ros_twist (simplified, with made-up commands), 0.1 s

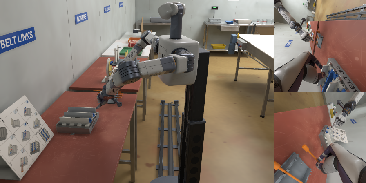R 429 -387 107, 54 -17 -83, 30 95 0, 0, tips 15 37 124, 17 52 126, 7 43 68, -10 41 61, -22 40 55. L 529 -71 126, 57 -31 -76, 44 90 -4, 4, tips 15 -33 125, 16 -61 125, 6 -43 74, -10 -40 66, -21 -39 59. Base. Camera 610 1558 848, -19 -91 -36, -98 20 0

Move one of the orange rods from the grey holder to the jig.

right_twist: {linear: {x: 0.005, y: 0.067, z: 0.039}, angular: {x: 0.00, y: 0.00, z: 0.00}}
right_gripper: {position: 0.000}
right_thumb: {thumb_x: 0.000, thumb_y: 0.000, thumb_z: 0.000}
right_index: {index_x: 0.000, index_y: 0.000, index_z: 0.000}
right_middle: {middle_x: 0.000, middle_y: 0.000, middle_z: 0.000}
right_ring: {ring_x: 0.000, ring_y: 0.000, ring_z: 0.000}
right_little: {little_x: 0.000, little_y: 0.000, little_z: 0.000}
left_twist: {linear: {x: -0.073, y: 0.048, z: -0.003}, angular: {x: -0.01, y: -0.03, z: -0.12}}
left_gripper: {position: 0.004}
left_thumb: {thumb_x: 0.000, thumb_y: 0.000, thumb_z: 0.000}
left_index: {index_x: 0.000, index_y: 0.000, index_z: 0.000}
left_middle: {middle_x: 0.000, middle_y: 0.000, middle_z: 0.000}
left_ring: {ring_x: 0.000, ring_y: 0.000, ring_z: 0.000}
left_little: {little_x: 0.000, little_y: 0.000, little_z: 0.000}
cmd_vel: {linear: {x: 0.000, y: 0.000}, angular: {z: 0.00}}
